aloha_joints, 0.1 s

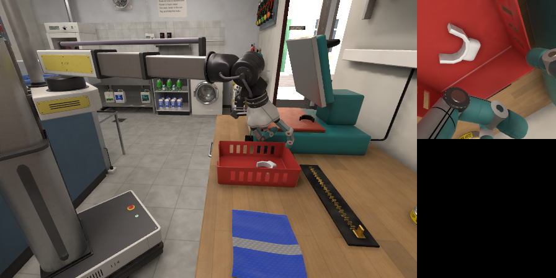R joints 68 188 188 18 -74 -55, 454 -790 970, 38 -14 -91, 88 -23 40, 73, tips 0 29 102, 46 26 147, -45 26 147. Torso joints 715. Camera -57 -1094 1247, 58 69 -42, 76 -65 -1
[1.181, 0.188, 0.188, 0.316, -1.293, -0.960, 0.52, 0.000, 0.029, 0.102, 0.046, 0.026, 0.147, -0.045, 0.026, 0.147, 0.715]

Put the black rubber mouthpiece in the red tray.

[1.146, 0.180, 0.180, 0.360, -1.164, -0.848, 0.52, 0.000, 0.029, 0.102, 0.046, 0.026, 0.146, -0.046, 0.027, 0.147, 0.715]
